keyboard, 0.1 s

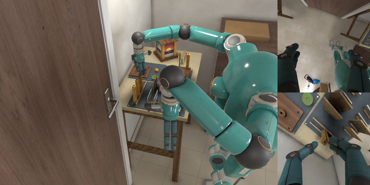R -46 954 1278, -1 100 -1, 46 0 -89, 30, tips 0 -24 145, 12 23 147, -12 23 147. L 70 694 582, 0 100 1, 7 -1 100, 126, tips 0 75 145, 12 -74 147, -12 -74 147. Base. Camera 1111, -4 66 75, 100 5 0

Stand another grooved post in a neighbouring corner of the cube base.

R> f7 w1 x1
